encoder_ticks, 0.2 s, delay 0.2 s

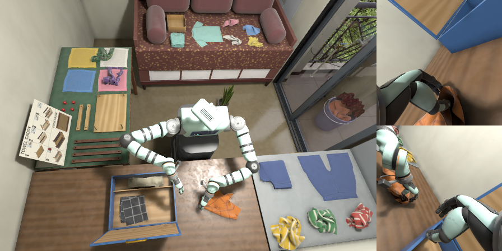R joints 93 96 -69 136 84 -57 67, 484 -206 217, 16 8 -98, 89 41 18, 40, tips 12 13 104, 18 66 106, 3 66 105. L joints 87 34 -82 94 50 -61 85, 580 -46 33, 15 -8 -99, -85 50 -17, 22, tips 13 -21 104, 17 -56 106, 4 -55 106. Torso joints 162. Base. Camera 722 -301 1580, -44 13 -89, 11 99 9
3102,3136,1258,3593,3000,1396,2815,40,12,13,104,18,66,106,3,66,105,3040,2437,1114,3114,2621,1358,3016,22,13,-21,104,17,-56,106,4,-55,106,162,0,0,2048

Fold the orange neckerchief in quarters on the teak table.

3102,3136,1258,3593,3000,1396,2816,41,12,13,104,18,66,106,3,66,105,3082,2458,1134,3142,2688,1324,3007,30,13,-18,104,18,-60,105,3,-61,105,162,0,0,2048
